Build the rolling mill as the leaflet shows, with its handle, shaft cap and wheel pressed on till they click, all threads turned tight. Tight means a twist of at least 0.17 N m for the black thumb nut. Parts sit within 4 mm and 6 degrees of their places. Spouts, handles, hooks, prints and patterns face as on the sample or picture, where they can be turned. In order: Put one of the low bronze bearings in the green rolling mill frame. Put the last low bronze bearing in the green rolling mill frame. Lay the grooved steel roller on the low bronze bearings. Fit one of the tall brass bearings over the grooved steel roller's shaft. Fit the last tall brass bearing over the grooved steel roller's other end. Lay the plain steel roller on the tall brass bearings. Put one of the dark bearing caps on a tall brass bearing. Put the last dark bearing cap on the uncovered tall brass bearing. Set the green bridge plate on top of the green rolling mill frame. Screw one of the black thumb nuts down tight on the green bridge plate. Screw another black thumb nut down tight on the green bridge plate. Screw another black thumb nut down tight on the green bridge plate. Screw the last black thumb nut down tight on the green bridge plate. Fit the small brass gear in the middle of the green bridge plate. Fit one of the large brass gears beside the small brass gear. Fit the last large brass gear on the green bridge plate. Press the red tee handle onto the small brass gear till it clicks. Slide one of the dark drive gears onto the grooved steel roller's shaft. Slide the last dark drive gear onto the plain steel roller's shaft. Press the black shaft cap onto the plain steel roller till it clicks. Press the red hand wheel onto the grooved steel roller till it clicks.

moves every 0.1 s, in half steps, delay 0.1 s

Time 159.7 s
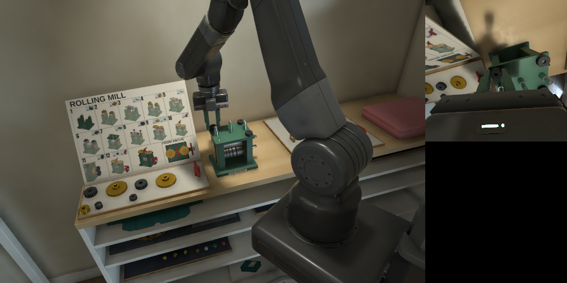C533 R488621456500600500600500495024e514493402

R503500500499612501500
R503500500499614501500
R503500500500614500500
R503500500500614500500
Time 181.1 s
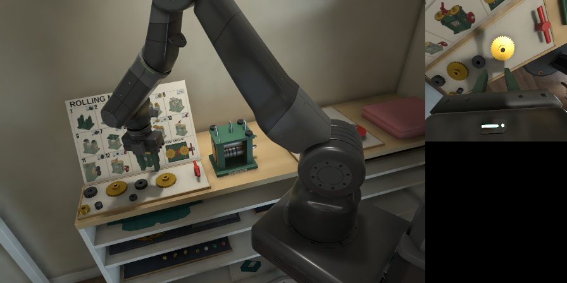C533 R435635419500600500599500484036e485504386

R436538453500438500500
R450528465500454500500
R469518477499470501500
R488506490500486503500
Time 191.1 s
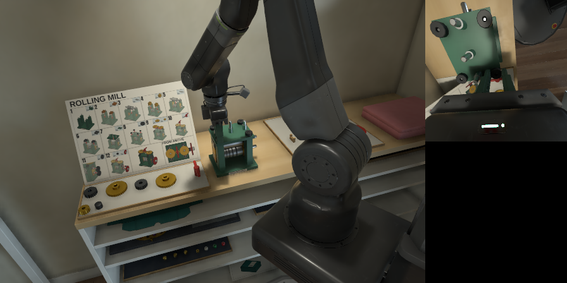C533 R493621437500600500505500400023e519487390

hold
R501500499500504500500
hold
hold
R501500499500500500510
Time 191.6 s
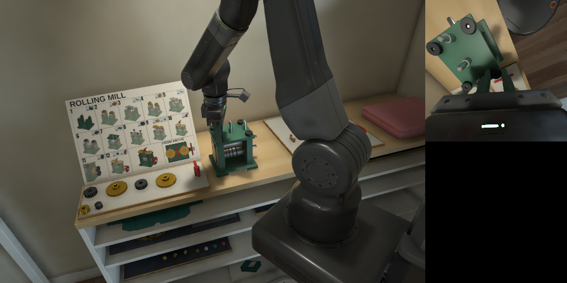C533 R493621437500600500486500401023e519487390

R501500499500500500507
hold
hold
R500500500500492500500
R500502500500452500500
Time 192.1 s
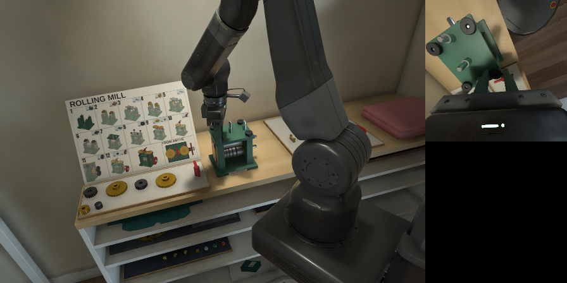C533 R493621437500600500486500401030e519487390

R501502499500410500500
R501502499500390500500
R501500499500384500500
R501500499500384500500
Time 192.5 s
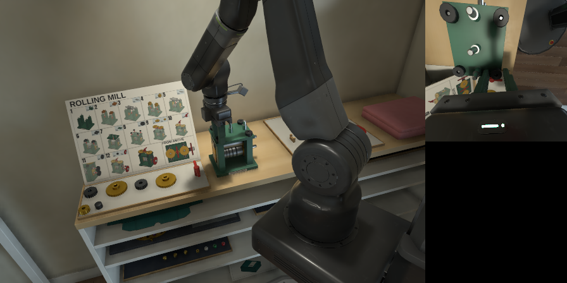C533 R493622437500600500540500408030e518487391

R501498499500384500500
R501498499500384500500
R501498499500386500500
R501500499500386500500
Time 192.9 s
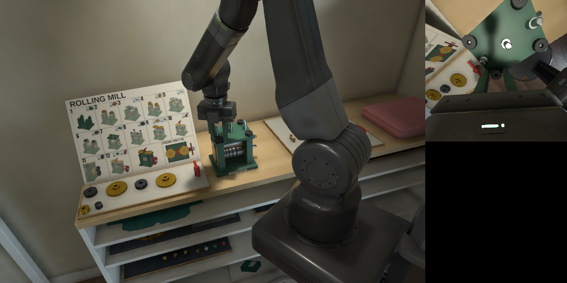C533 R493622437500600500598500481030e518487391

R500500500500384500500
R500500500500384500500
R501498499500386500500
R501498499500386500500
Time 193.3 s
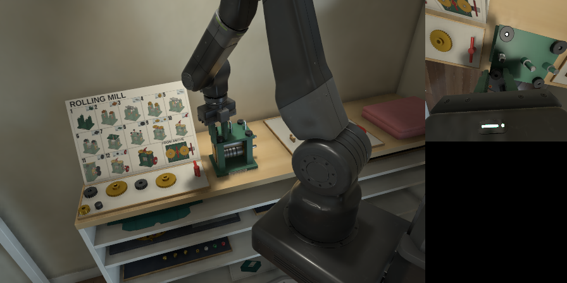C533 R493622437500600500579500561030e518487391

R501500499500384500500
R501500499500384500500
R501500499500384500500
R501498499501384501500
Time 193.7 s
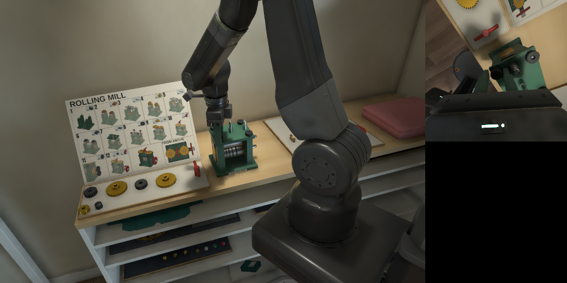C533 R493622437500600500505500600030e518487391

R500498500501386501500
R501498499501386499500
R501500499501384499500
R501500499500384500500
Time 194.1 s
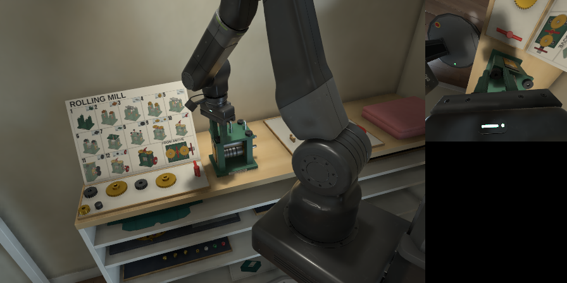C533 R493622437500600500428500569030e518487391

R500500500500394500469
R500498500500432500500
hold
hold
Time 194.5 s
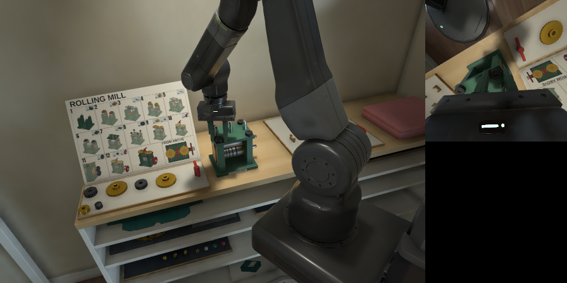C533 R493622437500600500401500514024e518487391

hold
hold
R501500499501508501500
R501500499501548501500
R501500499500590500500
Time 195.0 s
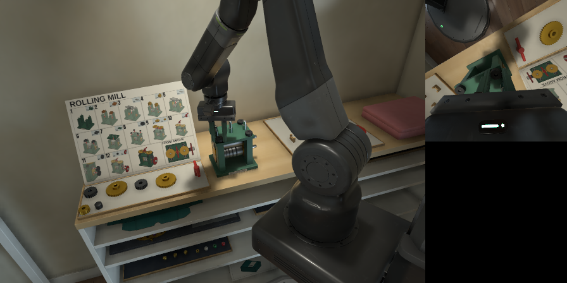C533 R493622437500600500401500517023e518487391

R500500497499610501500
R500500497499614501500
R500500497500616500500
R501500499500616500500
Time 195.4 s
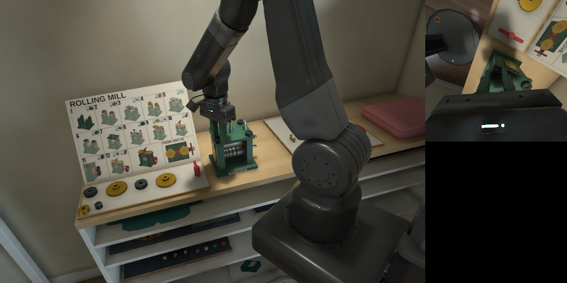C533 R493622437500600500439500579023e518487391

R500500500500616500500
R500500500500616500500
R500500500500614500500
R500500500500614500500
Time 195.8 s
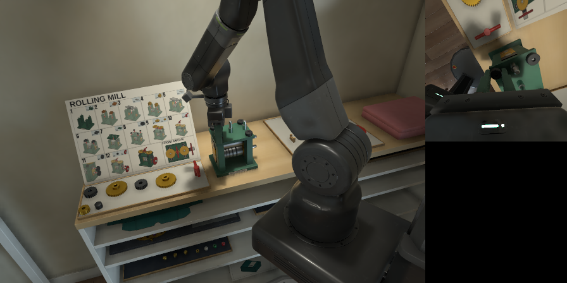C533 R493622437500600500520500598023e518487391

R500500500499616501500
R500498500500616500500
R500498500500616500500
R500498500500616500500
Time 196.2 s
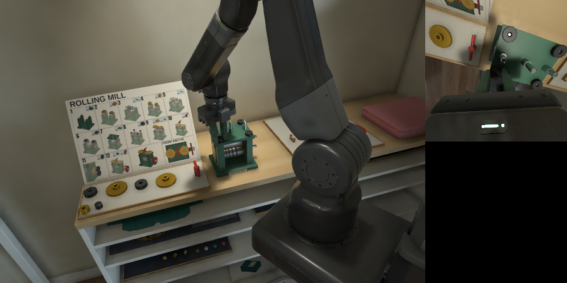C533 R493622437500600500587500549023e518487391

R500498500501614501500
R500498500501614501500
R500498500500616500500
R501498499500616500500
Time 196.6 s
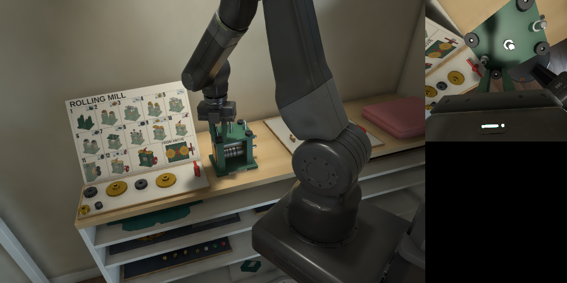C533 R493622437500600500594500467023e518487391

R501498499500616500500
R501498499500614500500
R501498499500614500500
R501498499500608500500
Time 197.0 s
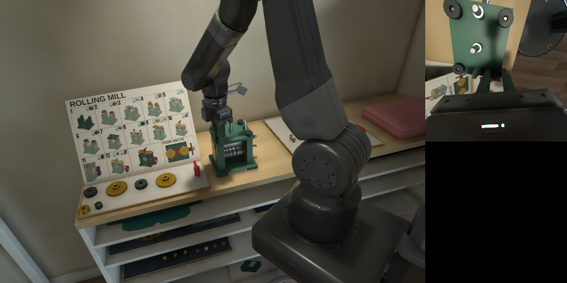C533 R493622437500600500546500411023e518487391

R501498499500568500500
R501498499500526500500
hold
hold
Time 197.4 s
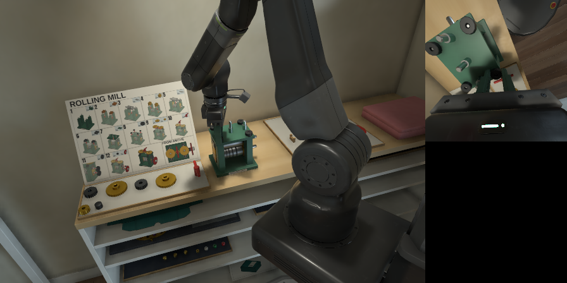C533 R493622437500600500486500401023e518487391

R501498499500500500510
R501498499500500500507
hold
hold
R501500499501492501500
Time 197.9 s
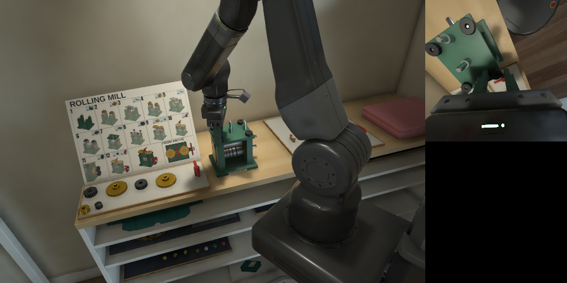C533 R493622437500600500485500401033e518487391

R501500499501452501500
R501498499500408500500
R500498500500388500500
R500500500500386500500
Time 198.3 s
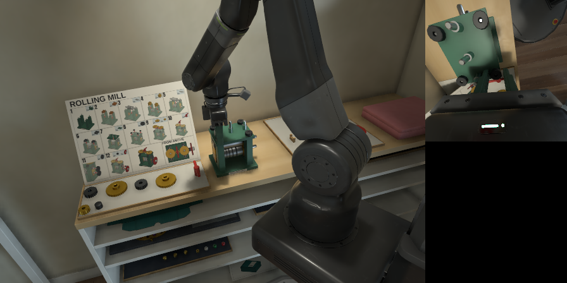C533 R493622437500600500520500402030e519487391

R501500499500386500500
R501498499500384500500
R501498499500384500500
R501500499500384500500
